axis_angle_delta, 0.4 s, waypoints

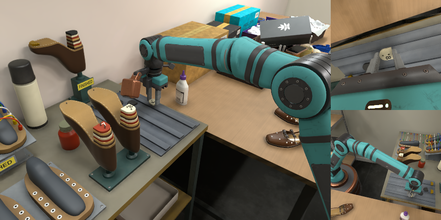R 839 -446 42, 0 0 -100, -94 35 0, 35. Base. Camera 489 389 622, 27 -77 -57, -93 -35 3

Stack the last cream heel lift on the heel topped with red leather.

position: -0.2 4.1 9.5; rotation: 0.01 -0.02 -1.00 22.3; gripper: 2.6
base: 0.0 0.0 0.0
